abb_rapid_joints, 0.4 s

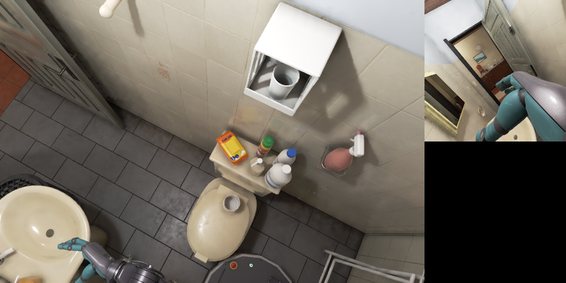R joints 9 132 144 22 -54 62, 726 -8 981, 67 70 -25, 73 -68 4, 93, tips 15 -10 122, 21 103 119, 4 105 123, -13 105 119, -28 101 98. Torso joints 528. Camera 407 -277 1913, 13 -25 -96, -88 -47 0
MoveAbsJ [9.5,131.6,143.8,22.2,-54.4,62.3], vmax, fine, tool0;
g_MoveTo 93.1;
Set_thumb [14.8,-9.7,122.0];
Set_index [21.3,103.4,119.1];
Set_middle [3.9,105.1,122.9];
Set_ring [-12.6,105.4,119.5];
Set_little [-28.4,101.5,98.4];
Set_torso [527.8];

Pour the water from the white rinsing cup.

MoveAbsJ [9.5,131.2,140.4,22.4,-54.1,62.1], vmax, fine, tool0;
Set_torso [568.3];
